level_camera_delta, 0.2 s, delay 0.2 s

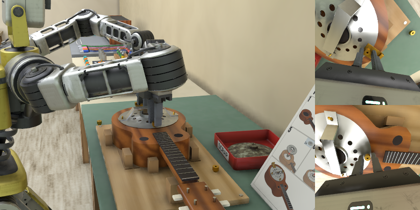R -7 393 1050, 0 100 0, 53 0 -85, 23. L -48 389 1214, 0 100 0, -62 0 79, 23. Base. Camera 485, 0 31 95, 100 0 0

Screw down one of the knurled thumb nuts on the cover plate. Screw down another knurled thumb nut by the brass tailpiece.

R500500500500444500477 L499500500500444500477 B500500500
